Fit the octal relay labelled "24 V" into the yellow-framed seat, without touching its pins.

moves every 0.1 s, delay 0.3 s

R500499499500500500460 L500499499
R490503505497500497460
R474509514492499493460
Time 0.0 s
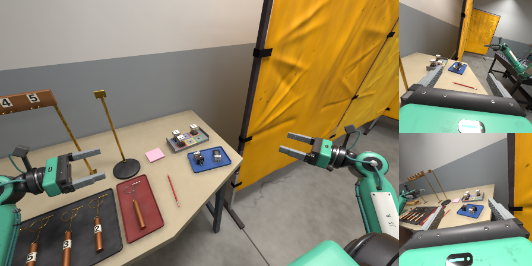C536 R572590369419507558558515580110e615637259 L426592344585507552552497415110e388637237

R464513519488499489463
R463515520486500488500
R466515517485500488500
R469515515485500488500
R472515514485500487500
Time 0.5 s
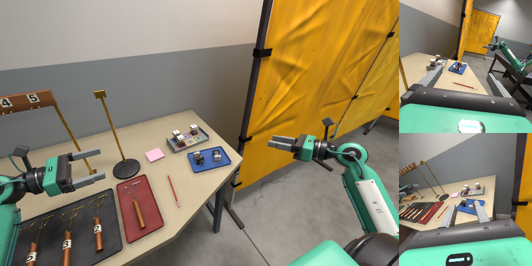C536 R557597377421529554560520578043e625628269 L426592344585507552552497415110e388637237

R473514513485500487500
R475513511485500487500
R476513510486500487500
R479512509486501487500e500460547
R481511508486501488500e490475544
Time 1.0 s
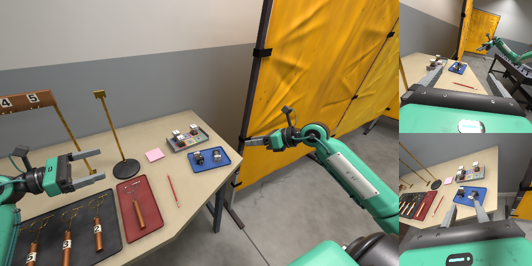C536 R543604383429557542564526572043e635607292 L426592344585507552552497415110e388637237

R482510508487501488500e477495543
R482510508487501488500e467507542
R481510507486501487500
R481510506486501487500
R481509506486501487500
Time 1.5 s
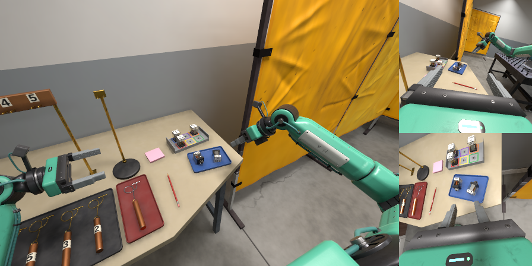C536 R533612388446580525571528565043e628598315 L427591344585507552552497415110e388637237

R481509506486501487500
R481508506486501486500
R482508505487501486500e459494532
R482507506487501486500e464483531
R482506506487501486500e465476530
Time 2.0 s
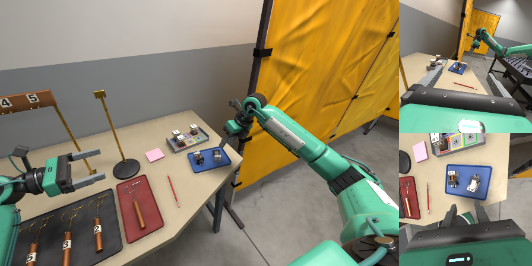C536 R524618392468595503579525556043e606600334 L427592344585507552552497415110e388637237

R481505507487502486500e462475528
R480506507487502486500e459475526
R480506508487501486500e455474524
R479506509488501486500e451473522
R477506509488501486500e444474519
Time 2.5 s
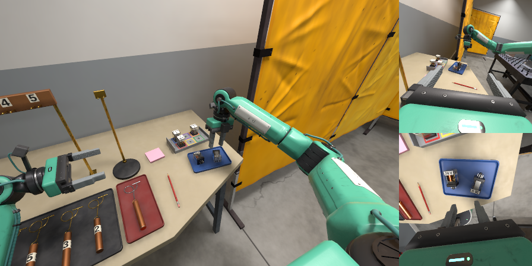C536 R514622396493598479585517549043e587589348 L427592344585507552552497415110e388637237

R475507511488501486500e433476516
R474507511489501487500e428478510
R476508510491501489500e427479504
R479507509493500491500e423480498
R487503506496500494500e441486494
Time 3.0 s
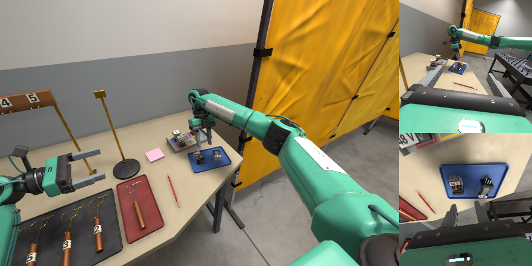C536 R502626402516589457589505545043e556575357 L427592344585507552552497415110e389637236

hold
R502499499501500500500
hold
R501501498
R500510498
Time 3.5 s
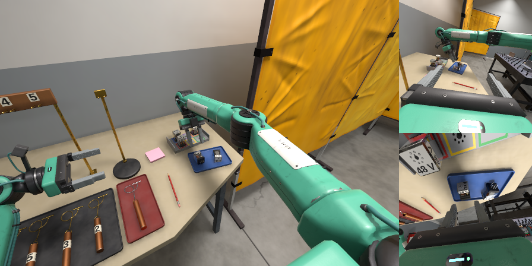C536 R496628406524584451590500544043e536569356 L427591343585507552552497415110e389637236

R500521498500499500500
R501526498
R501524498500499500500
R501521498
R501517497
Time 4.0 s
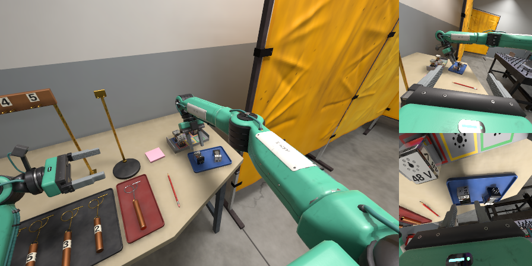C536 R496636406525584451589500545043e533573355 L427591344585507552552497415110e389637236

R501514497
R502512497
R502506497
R501501497
hold
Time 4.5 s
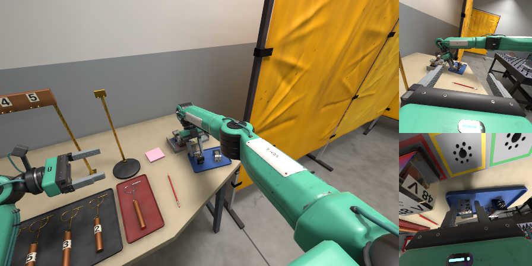C536 R496645406525584451589500546043e527578352 L427591343585507552552497415110e389637236

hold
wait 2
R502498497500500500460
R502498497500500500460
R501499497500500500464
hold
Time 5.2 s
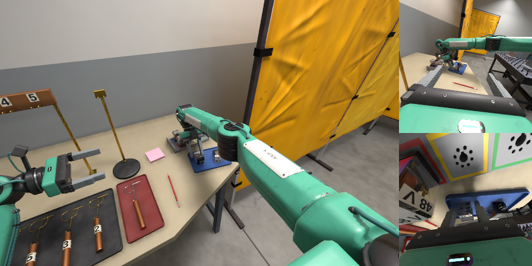C536 R496646406525584452589500546043e526578352 L427591343585507552552497415110e389637236

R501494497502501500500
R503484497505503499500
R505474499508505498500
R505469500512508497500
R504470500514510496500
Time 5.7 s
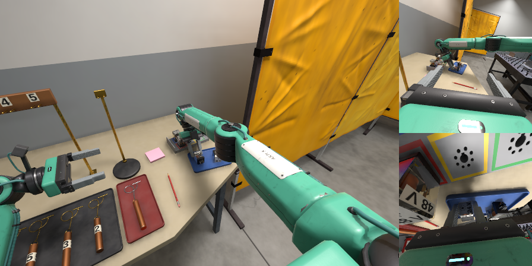C536 R496644406525584453589498545034e532576354 L427591343585506552552497415110e389637236

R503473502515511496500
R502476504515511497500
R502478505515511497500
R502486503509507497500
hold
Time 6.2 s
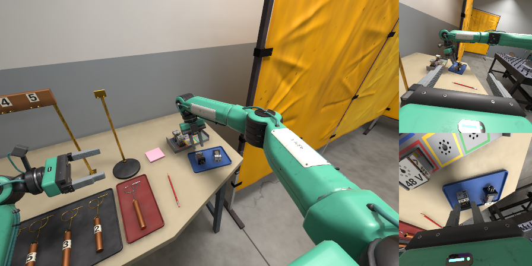C536 R497629407524593472595483526000e551567358 L427591343585507552552497415110e389637236

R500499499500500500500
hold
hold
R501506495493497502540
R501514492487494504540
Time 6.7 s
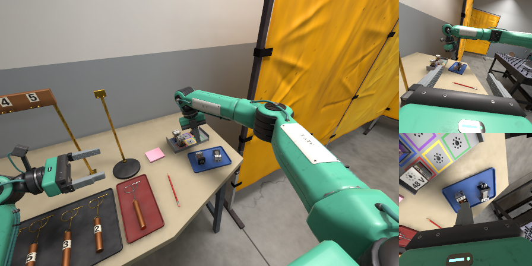C536 R498626408525594478596479518000e554565358 L427591344585507552552497415110e389637236

R501517491484492506538
R501515492483492506500
R501515492484492505500
R500517492486493504500
R501519494491496503500
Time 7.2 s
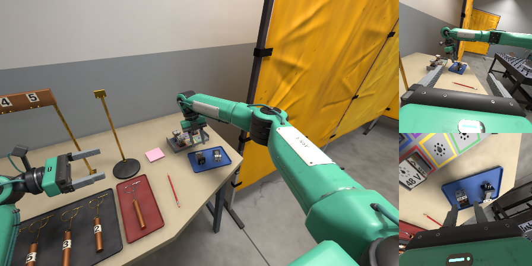C536 R498632406521589460595491531044e547570358 L427591344585507552552497415110e389637236

R501521496
R502519498
R501515498
R501508499
hold
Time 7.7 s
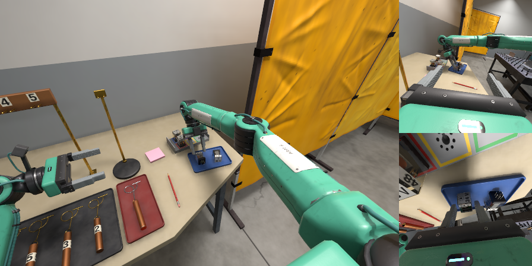C536 R498642404520584449593500538044e538577355 L427591343585507552552497415110e389637236

hold
hold
hold
hold
R501498497
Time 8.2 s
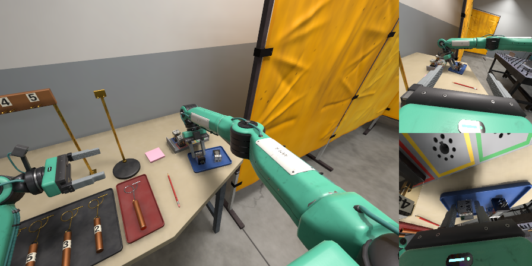C536 R498645404521584450593500538044e536578355 L427591343585507552552497415110e389637236

R501497496
hold
hold
hold
hold
R501500499
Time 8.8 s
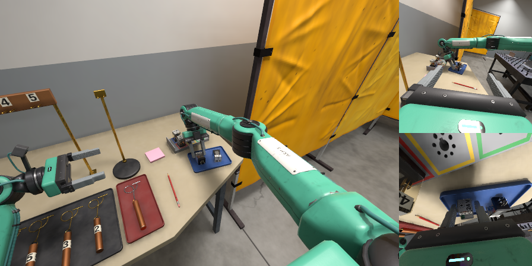C536 R498645404521584450593500538044e538578355 L427591343585507552552497415110e389637236

hold
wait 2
R500499498500499500460
R500499498500499500460
R500498498500500500460
R501498498500500500490
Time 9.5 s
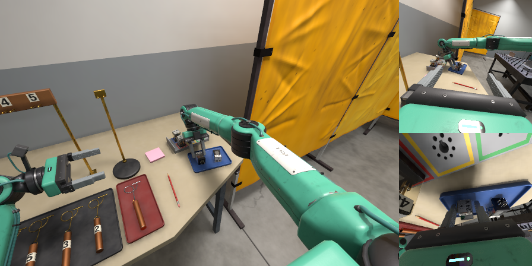C536 R498645404521584450592500538042e536578355 L427591343585507552552497415110e389637236

R502494498501501500490
R502485498502501500490
R502477499505503498500
R503472500510507497500
R503472501514510496500
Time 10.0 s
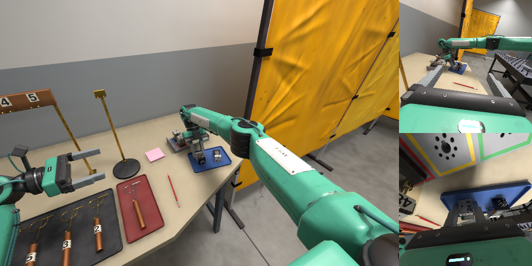C536 R498643404521584451593499538034e539577355 L427591343585507552552497415110e389637236

R504472502515511496500
R502475504515510495500
R501476506515510495500
R500478506515511495500
R500479507515511495500
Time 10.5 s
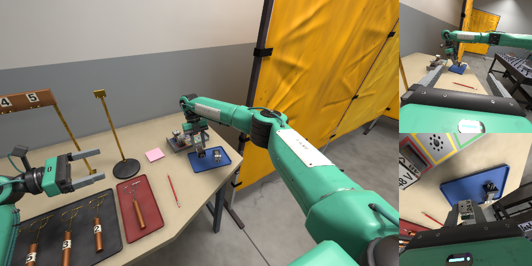C536 R499630405520592466597487523034e555568358 L427591343585507552552497415110e388637236

R499482508515510495500
R498484509515510495500
R498486510515510495500
R497487510516510495500
R497489509516510495500
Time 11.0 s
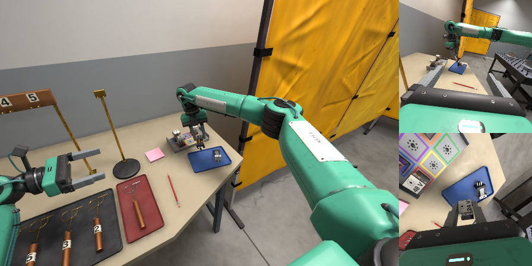C536 R499620410525596490597474496034e559560359 L427591344585507552552497415110e389637237

R497490509516511495500
R496492509515511495500
R496493509515510495500
R496493509516510495500
R496494509516510495500
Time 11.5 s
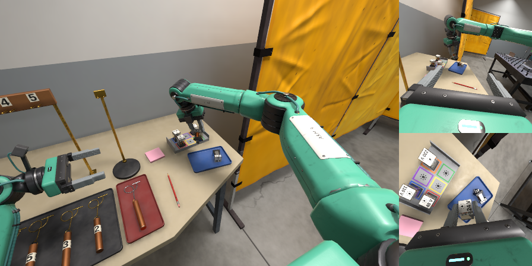C536 R497615415533594510591470472034e556556359 L427591344585507552552497415110e389637237

R495495509515510495500
R495495509515511495500
R495496508516511495500
R495497508516510495500
R494497509515510495500
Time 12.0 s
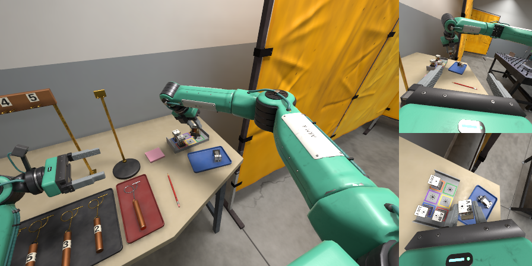C536 R495613421545585527581474448034e549555359 L427591344585507552552497415110e389637237

R493498509515510495500
R493500510516510495500
R493501510516510495500
R492504511515510495500
R491508512515510495500
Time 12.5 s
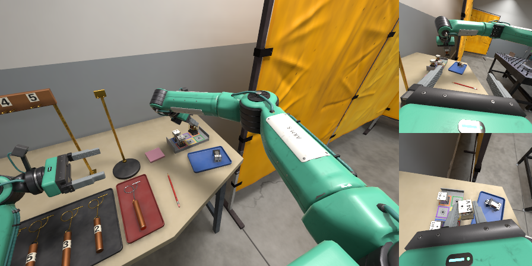C536 R491612426559571539567485427034e537557357 L427591344585507552552497415110e389637236

R493509509512508496500
hold
hold
R502498499501500500500
hold
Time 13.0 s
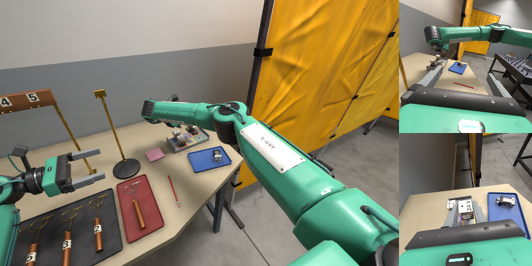C536 R488616432571555544553499415034e521563352 L427591343585507552552496415110e389637236

hold
R501508499499500500500
R502517499498499500500
R501522499499499499500
R501520499
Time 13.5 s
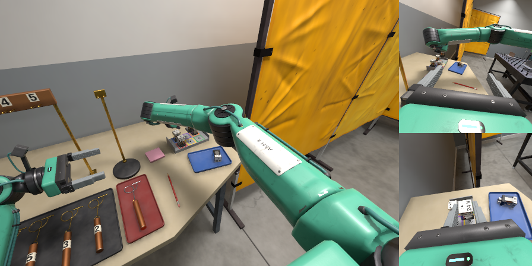C536 R487617433571554544553500415034e520564352 L427591343585507552552497415110e389637237

R501516499
R501513499499500500500
R502510498
R502508498
R501504499
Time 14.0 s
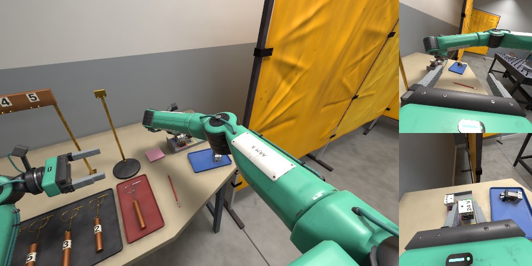C536 R487626433572554544553498415034e516571350 L427591343585507552552497415110e389637236

hold
R501498498
hold
hold
hold
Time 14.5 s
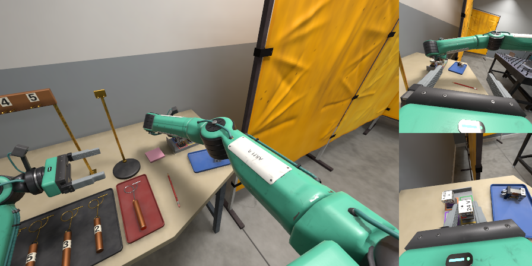C536 R487630433572555543553497415034e515572349 L427591343585507552552497415110e389637236

hold
R502500499
R502501499
R502502499
R501502498
R502503498
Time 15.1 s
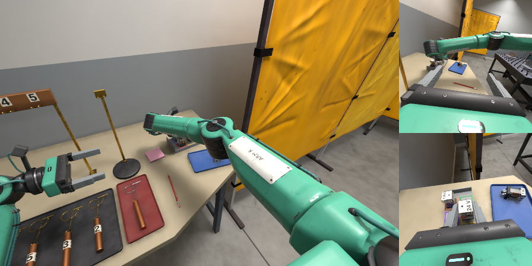C536 R488630433572555543553498415034e515573349 L427591343585507552552497415110e389637236

R502504498
R502506499
R501506499
R501506499
R502506498
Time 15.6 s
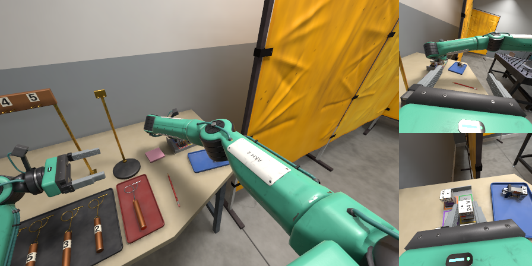C536 R488633433572555543553497415034e514574348 L427591343585507552552497415110e389637236

R502502498
R502501498
R501500498
hold
hold
R502500498499500501510
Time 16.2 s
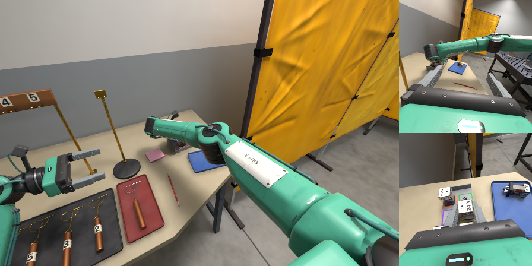C536 R488634433572554544553498415034e513576348 L427591344585507552552497415110e389637237

R502500498499500500507
R501500498500500500500
R501499498
R500490497
R497477495
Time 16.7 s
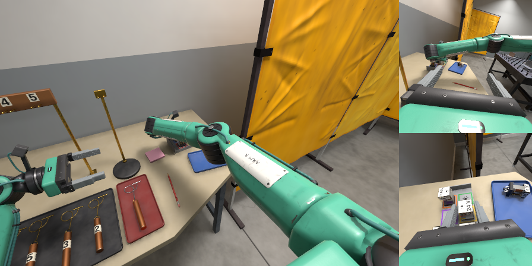C536 R487635433572555543553497415041e513576347 L427591343585507552552497415110e389637237

R492464493
R489455490
R487451489
R487452489
R491464492
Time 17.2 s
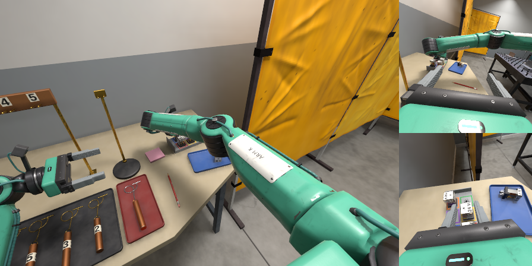C536 R484622431571555544553498415041e516568350 L427591343585507552552497415110e389637236

R496482496500500500500
R500495498
hold
hold
hold
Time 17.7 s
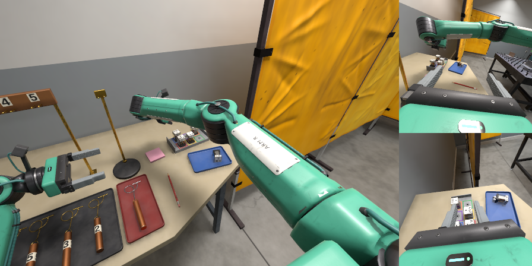C536 R480607428571555544554497416041e515559350 L427591344585507552552497415110e389637237

hold
hold
hold
hold
hold
